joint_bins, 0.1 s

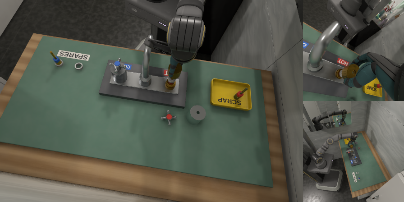R joints 123 -57 130 52 47 107 -161, 438 293 142, 26 1 -97, -97 -3 -26, 38, tips 13 15 104, 20 65 105, 6 66 105. Torso joints 482. Base. Camera 752 372 616, -35 -16 -92, -53 85 5

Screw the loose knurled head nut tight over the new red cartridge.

127 127 128 131 128 125 127 73 128 128 128 128 128 128 128 128 128 128 128 128 128
